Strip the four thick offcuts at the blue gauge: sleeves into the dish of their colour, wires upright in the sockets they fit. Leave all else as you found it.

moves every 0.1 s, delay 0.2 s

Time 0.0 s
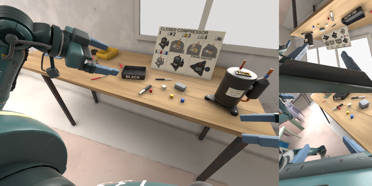C540 R572573306424551541560529574110e618585219 L478541347570551550461468586110e391568305 E526540

hold
E489501
E464503
E433506
E411508
E409508
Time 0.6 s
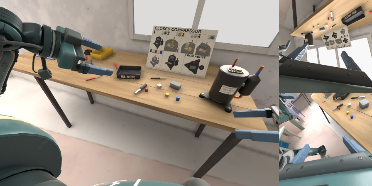C540 R563573314420551533551529581110e618585233 L465541344564551558452468581110e383568293 E520540

E430507
hold
hold
hold
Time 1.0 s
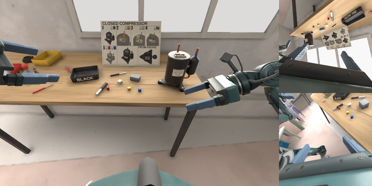C542 R535573330414551506523529593110e613584271 L432540328542551575428468562110e371568253 E501542

hold
hold
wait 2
R500498500 L500498500
R500491500e500491500 L500491500e500491500
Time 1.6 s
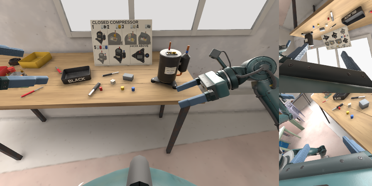C542 R533573331414551504521529593110e612584273 L431540326540551576427468560110e371568250 E500542

R500483500e500482500 L500483500e500483500
R500476500e500477501 L500476500e499476500
R500474500e500477502 L500474500e498473501
R500476500e500478501 L500476500e499475500
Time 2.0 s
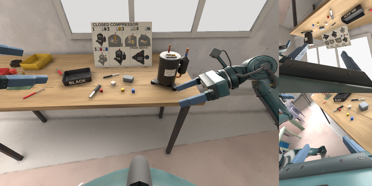C542 R533572331414551504521529593110e612584273 L431539326540551576427468560110e370567250 E500542

R500479500e500479500 L500478500e500478500
R500479500e500479500 L500479500e500479500
R500479500e500479500 L500479500e500480500
R500481500e500480499 L500481500e501482500
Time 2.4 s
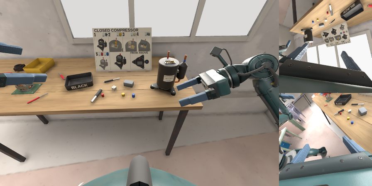C542 R533571331414551504521529593110e612584274 L431538326540551576427468560110e370566250 E500542

R500487500e500482496 L500486500e503488499
R500494500
hold
hold
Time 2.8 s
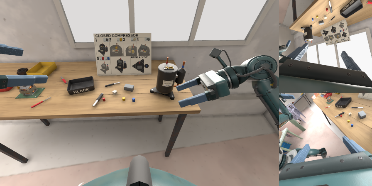C542 R533573331414551504521529593110e612584273 L430540326540551576427468560110e371568250 E500542

hold
hold
R501500502502500499460 L500505503499499500460
R503501505504501499460 L500511506498498499460
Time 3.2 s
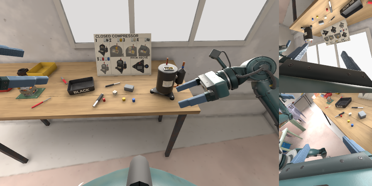C542 R533573331414551504521529593110e612584273 L431540326540551576427468560110e371568250 E500542

R506503509508502498460 L501520511497497499460
R509505513511502496460 L501529516495495498460
R511506517514502495460 L500538521494493498460
R513507520515503494462 L500544524493492497460
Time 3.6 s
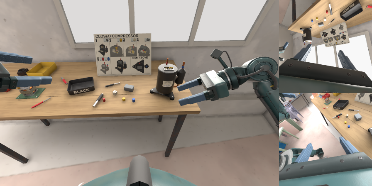C542 R535574334416553511524519595081e613584272 L431548331538553575424472558079e371569250 E500542

R514507521516503492500 L501546525492491497467
R514507520516503491500 L501546526492491497500
R513506518514502492500 L500547526493491497500
R511505515511502493500 L501547526493491497500
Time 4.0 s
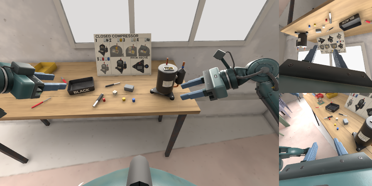C542 R541577342422557526528494596045e614583271 L431567341531560573416481551043e372571251 E500542

R508504512508501494500 L502547526492491497500
R505503507505501496500 L501547526492491497500
R503501504 L501547525493490497500
R501500501 L501546524493490497500
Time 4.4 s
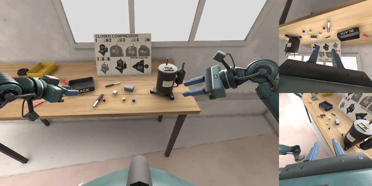C542 R544579347428560535529480594043e615583270 L431587352525567570409490541037e378580257 E500542

R500499500500500500500 L501545523494491497500
L501544520495492498500
L501538515496494498500
L500531510497496499500
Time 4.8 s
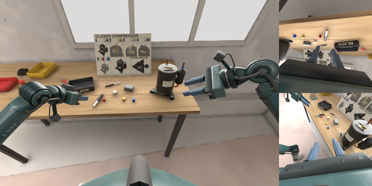C542 R545579348428560535529479593043e615582270 L432606362519572566405498530037e386589263 E500542

L500521506498498499500
L500514502
L500506500
hold
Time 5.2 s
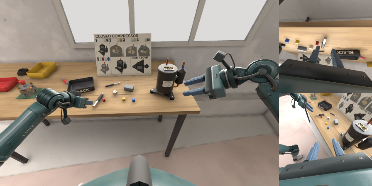C542 R545579348428560535529479594043e615582270 L432615365518574565404500526037e390592264 E500542

L500500500
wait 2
L501503503
L502506506
L504511510
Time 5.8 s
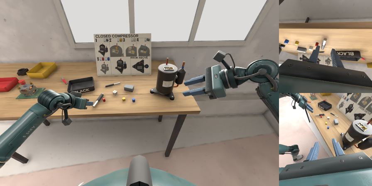C542 R545579348428560535529479594043e615582270 L432617366518574565403500526037e390593264 E500542

L506515513
L507519515
L507519516
L505516513
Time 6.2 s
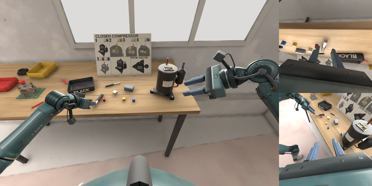C542 R545579348428560535529480594043e615582270 L434622371518574565403500526037e395595267 E500542

L503512509
L502508505
L501505503
hold
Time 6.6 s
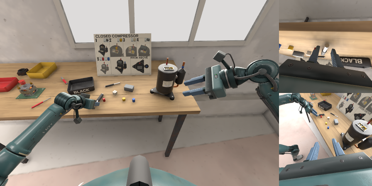C542 R545579348428560535529479594043e615582270 L436628375518574565403500526037e398597270 E500542

hold
L500500500500500500462
hold
hold
hold
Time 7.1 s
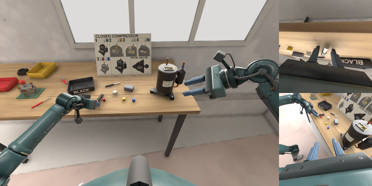C542 R545579348428560535529479594043e615582270 L436628375518574565403500526032e398597270 E500542

hold
hold
hold
hold
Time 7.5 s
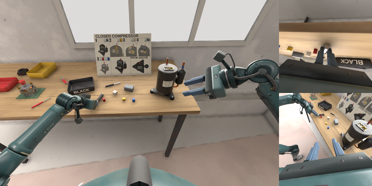C542 R545579348428560535529480594043e615582270 L436628375518574565403500526012e399597270 E500542

L500496500
L500492499
L502486499501502501500
L505482497501504502500
L508477494502506504500
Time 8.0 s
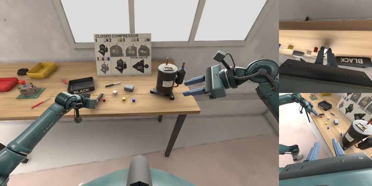C542 R545579348428560535529480594043e615582270 L436625375518574565404499528012e398596271 E500542

L512475491502509506500
L517476488503512507500
L520477486504514508500
L521478484504515509500
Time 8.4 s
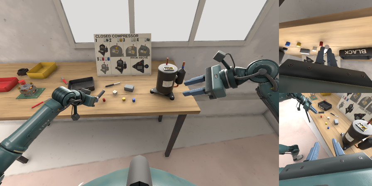C542 R545579348428560535529480594043e615582270 L441616371520573565408491538012e395593272 E500542

L521478484504516510500
L522479484505516510500
R499500500 L522478485505516509500
R494500500500498500500 L522479484505516509500
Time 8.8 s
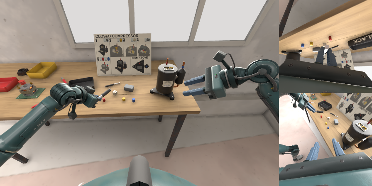C542 R545579348428560535529480594043e615582270 L450607365524572565421476557012e392590273 E500542

R486499501500495500500 L521478485505515509500
R475498502500491500500 L522479484505515509500
R465497503500487500500 L522478485505515509500
R455496503500483500500 L522478484505516509500
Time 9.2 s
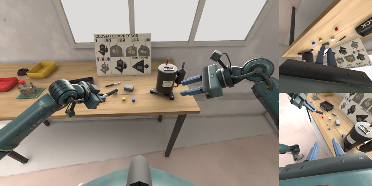C542 R539579348426560530522479595043e612583275 L459598358529571564440461570012e391586276 E500542

R449495504500481500500e463501540 L522478484506516509500
R446495504500480500500e458499540 L521478484506515509500
R447495503500480500500e458494538 L521479485506515509500
R451495503500482500500e460491533 L519481486505513508500
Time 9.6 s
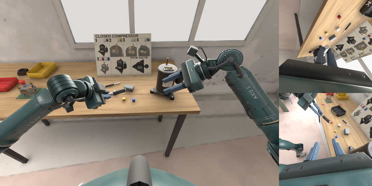C542 R518577350420560510497480598043e598583291 L468589351533570563463448577012e392583281 E500542

R457495503501484500500 L516484488504511506500
R467496502501488500500 L511488492503508504500
R477498501500492500500 L508493495503505503500
R488499501500496500500 L504497497
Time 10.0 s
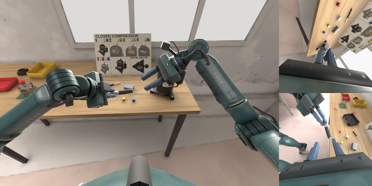C542 R500575350421560491474479594043e583579302 L475582346537569562481441578012e394580286 E500542

L501499499500501500500
R500500500500500500500 L500499500
hold
hold
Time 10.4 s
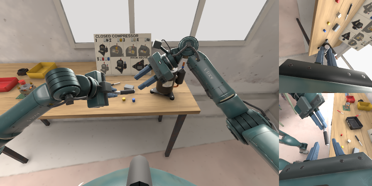C542 R497575351421560488470479593043e580578304 L476581345537569562483440578012e394580286 E500542

R498503500
R494506500
R489510499
R485513499
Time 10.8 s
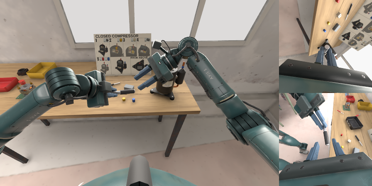C542 R496576351421560488470479593043e579578304 L476581345537569562483440578012e394580286 E500542

R482516499
R481517498
R483514498
R486511499
